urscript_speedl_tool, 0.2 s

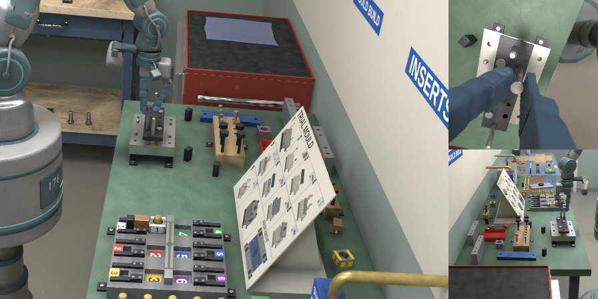R -132 813 1676, 0 100 0, -100 0 -5, 14. Base. Camera 967, 5 48 88, 99 -11 0

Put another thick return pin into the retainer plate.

speedl(in_tool([-0.001, -0.001, 0.011, 0.00, 0.00, 0.00]), a=5)
rq_move(255)
set_base([0.000, 0.000, 0.00])
